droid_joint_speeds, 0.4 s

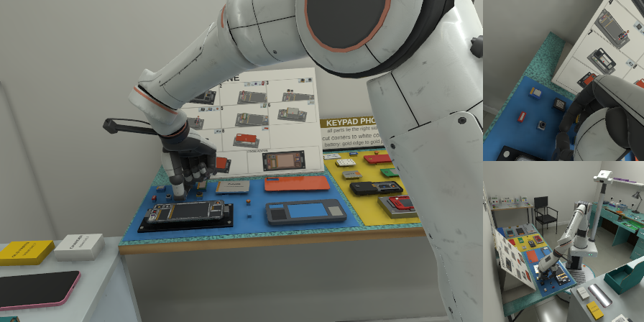R joints 20 25 87 -47 60 50, 663 -294 7, -4 8 -100, 35 -93 -9, 0, tips 24 54 155, 27 76 158, 9 62 105, -14 57 94, -30 55 85. Torso joints 421. Camera 199 216 378, 47 -79 -39, -87 -48 -6

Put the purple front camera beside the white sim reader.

[0.00, -0.01, -0.02, 0.00, 0.03, -0.02, 1.00, 0.002, 0.003, -0.004, 0.001, -0.003, -0.004, 0.000, -0.003, -0.013, 0.000, 0.001, -0.013, 0.002, 0.003, -0.010, 0.000]
